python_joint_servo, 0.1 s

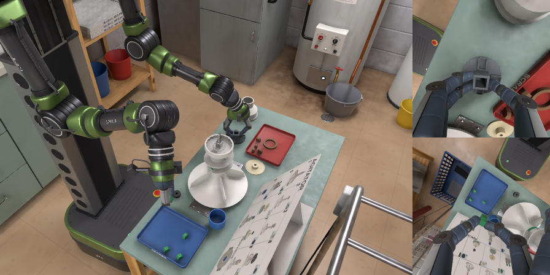R joints -1 6 110 -34 -93 -128, 517 -278 1002, 0 0 -100, -49 87 0, 50, tips 0 -11 145, 12 103 128, -12 11 145. L joints 0 3 74 -21 -42 -146, 531 248 770, 0 0 -100, 92 38 0, 23, tips 0 20 145, 12 -21 146, -12 -21 146. Torso joints 736. Base. Camera 814 -680 1722, -29 64 -71, 91 41 0
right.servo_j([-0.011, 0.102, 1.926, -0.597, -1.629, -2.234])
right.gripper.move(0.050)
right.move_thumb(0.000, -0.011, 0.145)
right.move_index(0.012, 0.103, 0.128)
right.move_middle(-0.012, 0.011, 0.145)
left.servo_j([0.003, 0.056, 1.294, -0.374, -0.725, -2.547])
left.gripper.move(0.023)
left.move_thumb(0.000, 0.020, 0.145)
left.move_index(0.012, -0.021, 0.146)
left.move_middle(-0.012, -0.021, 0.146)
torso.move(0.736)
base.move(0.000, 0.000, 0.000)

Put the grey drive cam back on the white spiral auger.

right.gripper.move(0.036)
right.move_thumb(0.000, -0.006, 0.144)
right.move_middle(-0.012, 0.003, 0.142)
left.gripper.move(0.006)
left.move_thumb(0.000, 0.000, 0.136)
left.move_index(0.012, -0.006, 0.140)
left.move_middle(-0.012, -0.005, 0.140)
